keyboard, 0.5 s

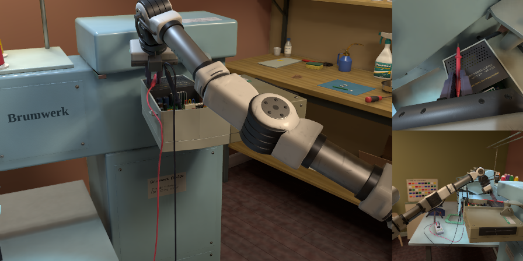R -107 313 1145, -8 82 57, 99 0 14, 14. Camera 565, 0 37 93, 100 0 0

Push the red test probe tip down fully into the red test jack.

> d1 r2 s12 k2 x6
